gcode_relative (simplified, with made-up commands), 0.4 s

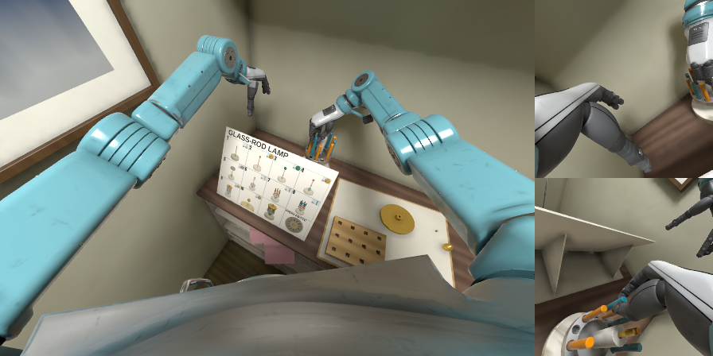R 577 -263 230, 0 3 -100, 13 99 3, 0, tips 16 37 124, 16 58 125, 7 45 62. L 656 -57 355, 10 -11 -99, -80 58 -15, 96, tips 15 12 123, 21 -106 124, 4 -106 125. Base. Camera 99 -10 701, 57 -8 -82, -14 -99 0

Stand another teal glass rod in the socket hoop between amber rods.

T1 G91 G1 X0.2 Y-1.0 Z-11.8 A0.0 B0.0 C0.0 S0.1
